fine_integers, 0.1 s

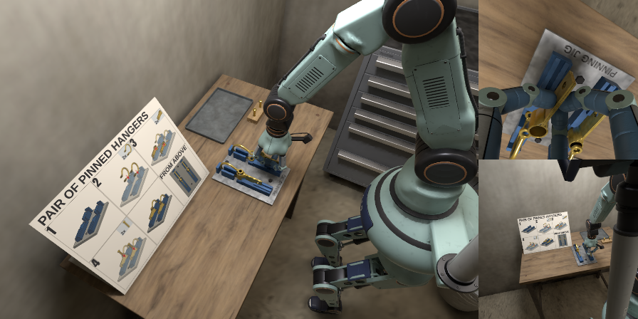R 358 -51 62, 0 1 -100, 31 95 1, 2, tips 0 -11 132, 5 5 132, -7 5 131. Base. Camera 343 540 861, 12 -59 -80, -98 -20 1
35791,-5122,6198,4896,31002,130,174,0,-1065,13235,512,532,13172,-661,548,13119,0,0,0

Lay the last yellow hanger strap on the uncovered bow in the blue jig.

36042,-5896,5398,4410,31133,-30,0,0,-213,12666,-241,-118,12449,125,-59,12423,-20,8,0
